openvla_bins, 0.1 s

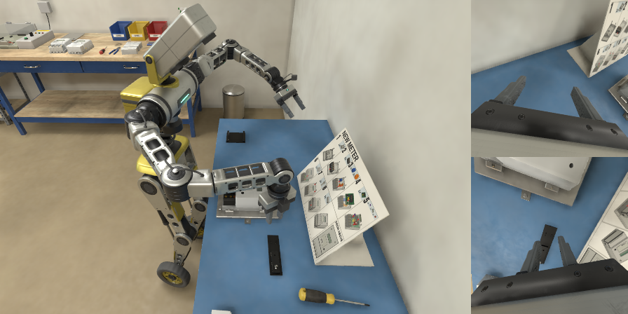R 129 201 928, 0 77 64, 87 -31 37, 33. L 292 -218 1325, 57 82 2, -66 48 -58, 90. Base. Camera 1737, 0 -77 -64

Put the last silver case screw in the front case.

128 142 116 129 133 132 77 128 128 128 128 128 128 209 128 128 128
